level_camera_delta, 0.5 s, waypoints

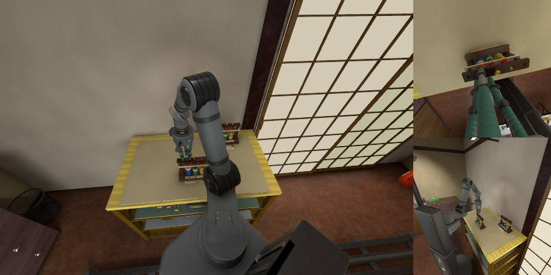R -112 658 521, 0 100 1, 82 0 58, 26. Base. Camera 866, 0 70 71, 100 0 0

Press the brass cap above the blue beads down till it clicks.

R500496500500500500474 B500500500
